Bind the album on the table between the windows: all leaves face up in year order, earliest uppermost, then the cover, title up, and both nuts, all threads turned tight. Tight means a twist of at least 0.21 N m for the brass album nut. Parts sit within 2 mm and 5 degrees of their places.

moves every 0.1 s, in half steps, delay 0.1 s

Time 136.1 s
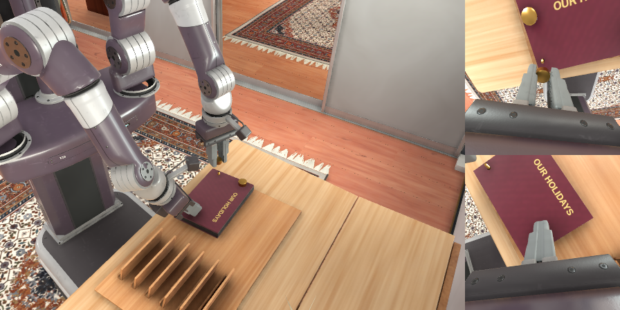C541 R480678405544583535562500421000e422571398 L492668437500600500417500443021e461558465

hold
L502518498
L505532497
L505536497
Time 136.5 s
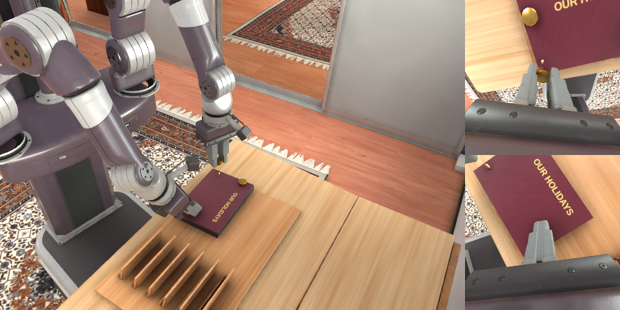C541 R480678405544583535562500421000e422571398 L492669437500600500418500443021e462558465

L502530498
L498524500
L498518500
L500514500
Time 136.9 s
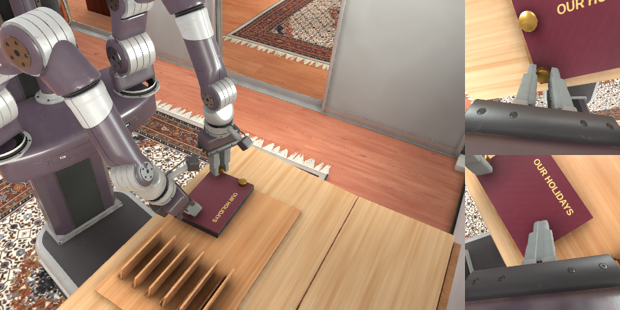C541 R480678405544583535562500421000e422571398 L493676436500600500418500443021e465562462

L500512500
L500508500
hold
hold
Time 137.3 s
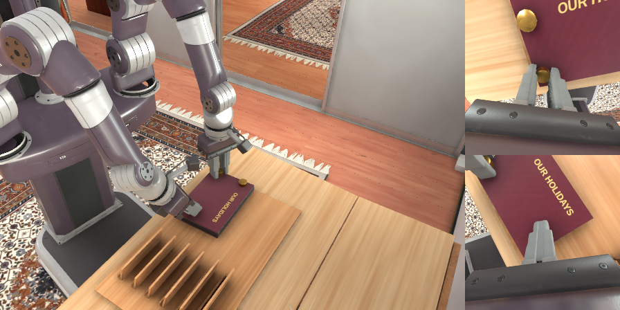C541 R480678405544583535562500421000e422571398 L493678436500600500418500443021e466563461

L500504500500546502500
L500504500500594502500
L498504500500614502500
L498504500500616502500
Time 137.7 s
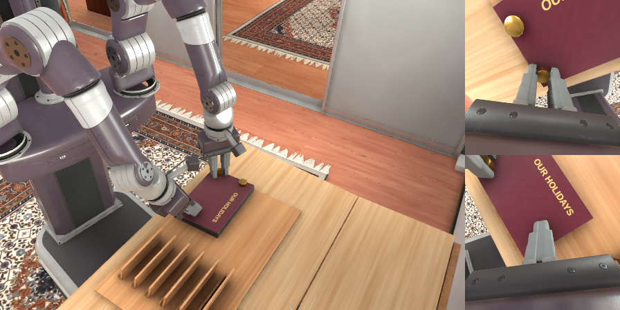C541 R480678405544583535562500421000e422571398 L493678436500600500404501471021e466563461

L498504500500616502500
L498504500500616502500
L498504500499616504500
L498504500499616504500
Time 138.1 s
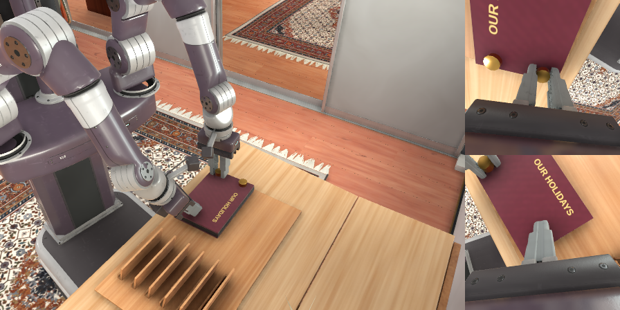C541 R480678405544583535562500421000e422571398 L493678436501600500414501552021e466563461

L498504502499616504500
L496504501499614504500
L496504501501614504500
L496504501501614504500
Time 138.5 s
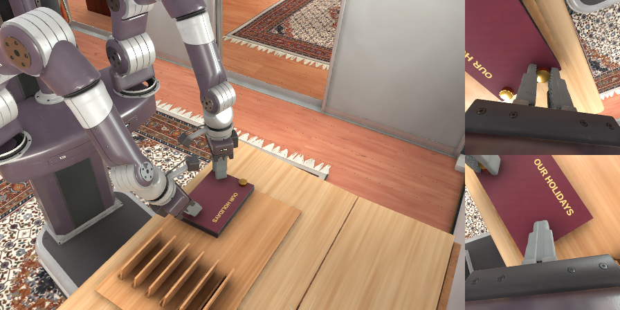C541 R480678405544583535562500421000e422571398 L493678436501600499481501598021e466563461

L496504501502616502500
L496504501502616502500
L498504502502614502500
L497504504502614502500
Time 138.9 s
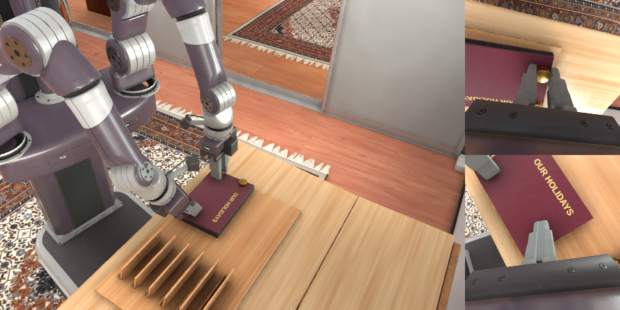C541 R480678405544583535562500421000e422571398 L493678436501600499561500579021e466563461

L497504504502614502500
L497504504502616502500
L497504504502616502500
L497504504502614502500
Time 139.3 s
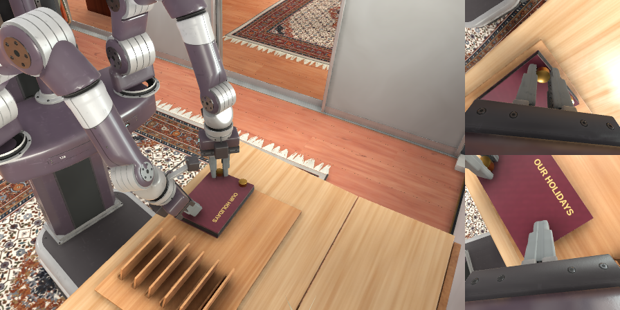C541 R480678405544582535562500421000e422571398 L493678436501600499600499508021e466563461

L497504504502614502500
L499504504502614502500
L499504504502614502500
L500504502502616500500
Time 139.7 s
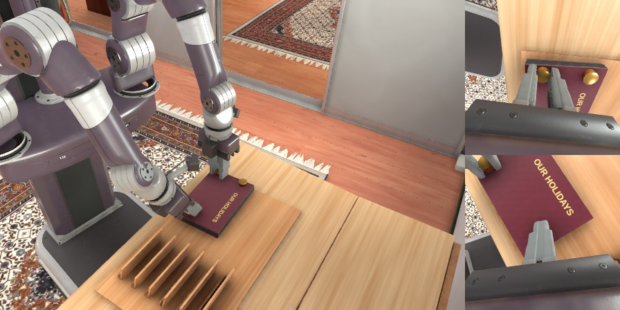C541 R480678405544582535562500421000e422571398 L493678436500600499573499432021e466563461

L500504502502616500500
L500504502500614502500
L500504502500614502500
L500504502500608500500
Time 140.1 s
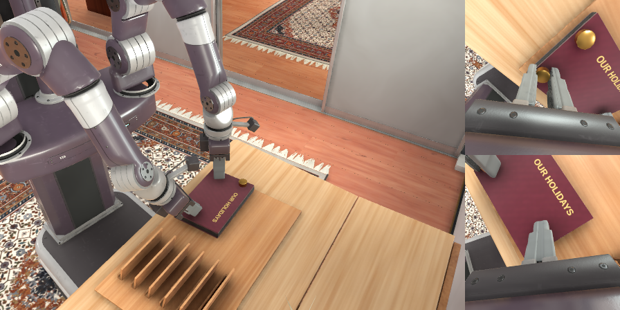C541 R480678405544582535562500421000e422571398 L493678436500600499499499400021e466563461

L500504502500568500500
L500504502500526502500
hold
hold
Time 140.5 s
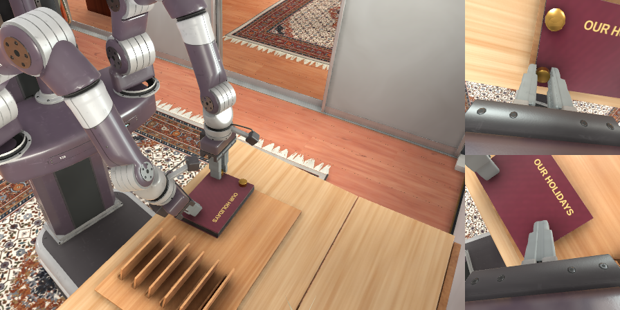C541 R480678405544582535562500421000e422571398 L493678436500600500449500414021e466563461

L500504500502500500510
hold
hold
hold
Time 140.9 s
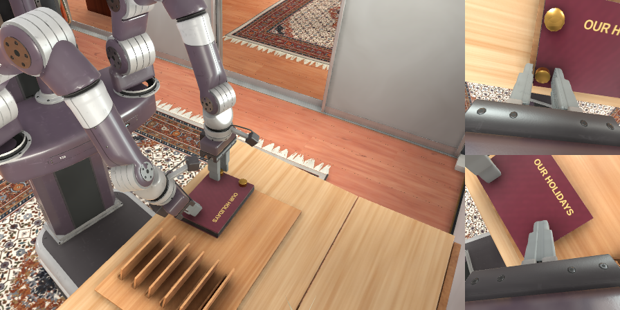C541 R480678405544583535562500421000e422571398 L493678436500600500449501414031e466563460

L498500500500490500500
L498500502500452500500
L500502502500412500500
L500502500500390500500
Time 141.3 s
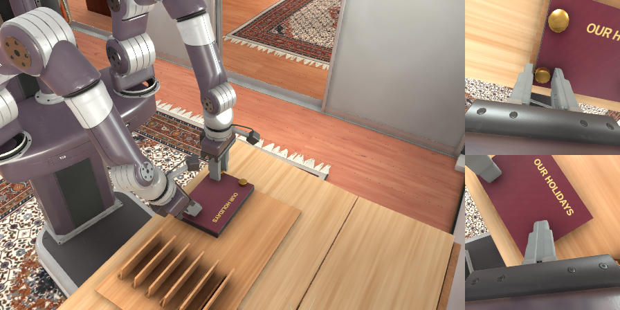C541 R480678405544583535562500421000e422571398 L493678436500600500462500408031e466563460

L500502500500386498500
L498502500500386498500
L498502500500386500500
L500500500500386500500
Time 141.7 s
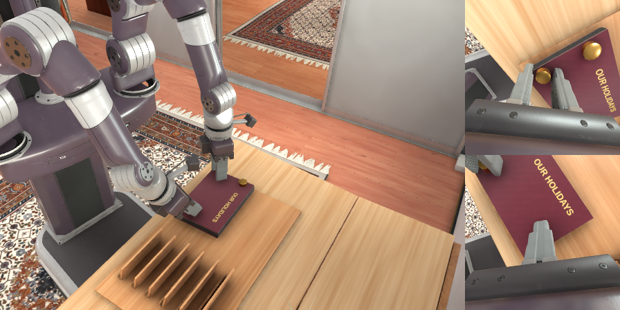C541 R480678405544583535562500421000e422571398 L493678436500600500541500409031e466563461

L500500500502384500500
L500502500502384500500
L498502500500386498500
L498502502500386498500
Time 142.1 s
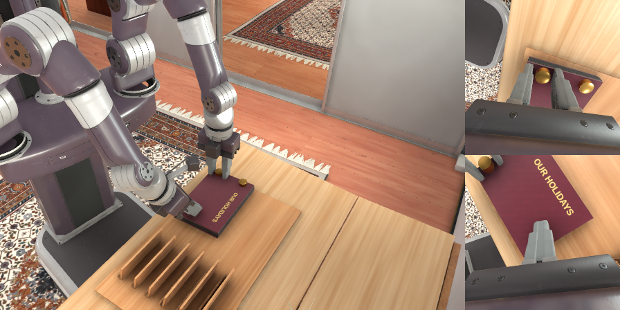C541 R480678405544583535562500421000e422571398 L493678436500600500595500469031e466563460

L498502500500386500500
L500502500500386500500
L500500500502384500500
L500500500502384500500
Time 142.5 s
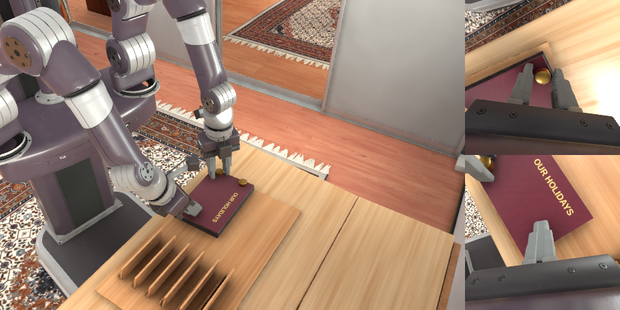C541 R480678405544583535562500421000e422571398 L493678436500600500587500549031e466563461

L500502500500386500500
L498502502500386498500
L498502502500386498500
L500502500500386500500
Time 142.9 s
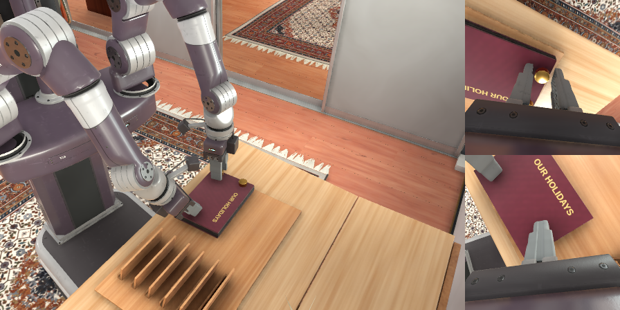C541 R480678405544583535562500421000e422571398 L493678437500600500521500598031e466563461

L500502500500386500500
L500500500500384500500
L498500500502384500500
L498502500502386498500
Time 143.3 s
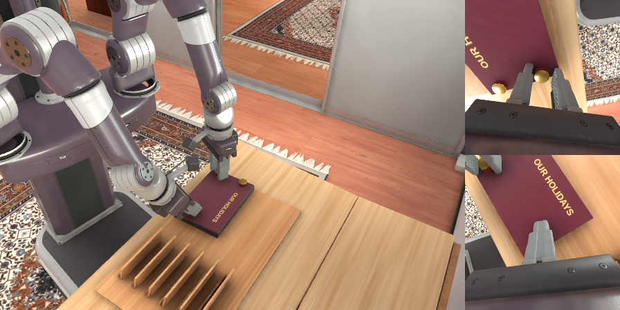C541 R480678405544583535562500421000e422571398 L493678436500600500442500581031e466563461

L498502500500386498500
L498502502500386498500
L500502500500386500500
L500502500500386500500
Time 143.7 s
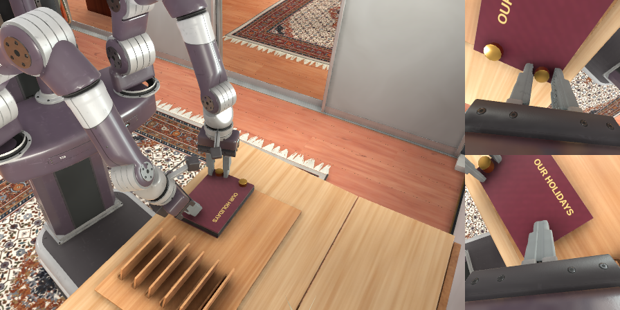C541 R480678405544583535562500421000e422571398 L493678437500600500401500511031e466563461

L500502500500392498500
L498502500502432498500
L498502500500474500500
hold
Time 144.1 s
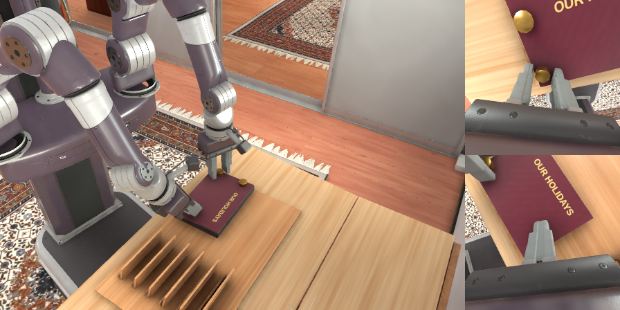C541 R480678405544583535562500421000e422571398 L493678436500600500417500444031e466563460

L500502502500500500469
hold
hold
hold
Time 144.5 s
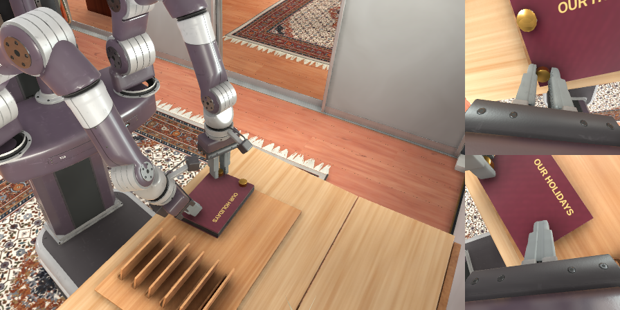C541 R480678405544583535562500421000e422571398 L493678437500600500418500443021e466563461

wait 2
L500500500500546500500
L500502500500594500500
L498502500500614500500
L498500500500614502500
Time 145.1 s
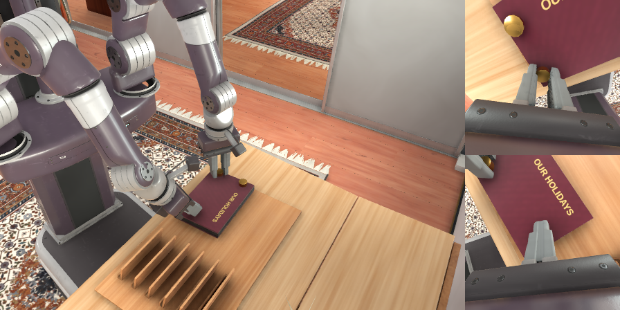C541 R480678405544583535562500421000e422571398 L493678437500600500404500472021e466563461

R498508502 L498500500498614502500
L498502500498614502500
L498500500500614502500
L496500499500614502500
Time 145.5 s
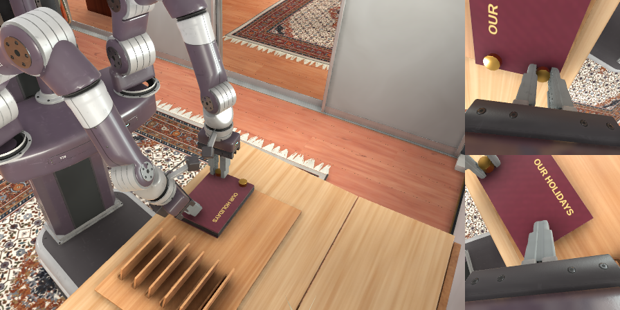C541 R480678405544583535562500421000e422571398 L493678437501600500415501552021e466563460

L496502499499614504500
L496502499499616504500
L496502501499616504500
L496502501499614504500
